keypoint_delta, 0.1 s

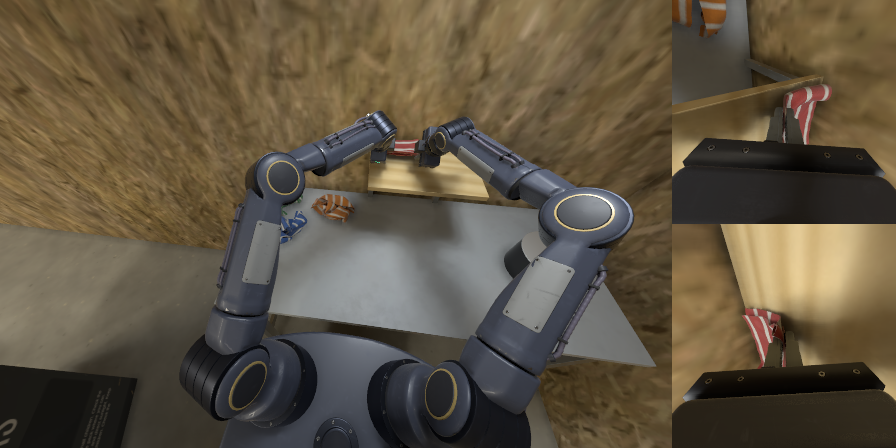R 286 467 665, -3 74 68, -11 67 -74, 5. L 156 467 683, 21 73 65, 10 -67 73, 4. Base. Head 8 52. Camera 790, 0 79 61, 100 0 0

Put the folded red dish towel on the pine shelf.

R499499499499503497500497504 L499500500500503497501497504 B500500500 E499500
